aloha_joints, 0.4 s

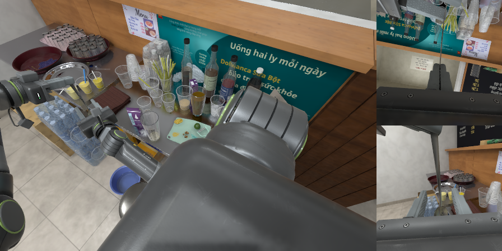R joints 8 -8 101 -49 -24 -143, 636 -232 350, 97 -26 0, -26 -97 0, 47. L joints 69 -15 38 66 -70 -62, 646 -236 460, -2 -94 -34, 99 2 -11, 1. Torso joints 864. Camera 96 -64 816, 31 -51 -80, -85 -53 0
[1.198, -0.254, 0.655, 1.156, -1.230, -1.084, 0.00, 0.147, -0.145, 1.768, -0.850, -0.424, -2.488, 0.43, 0.864]

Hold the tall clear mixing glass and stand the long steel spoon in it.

[1.197, -0.254, 0.657, 1.155, -1.231, -1.083, 0.00, 0.102, -0.163, 1.803, -0.852, -0.410, -2.500, 0.99, 0.864]
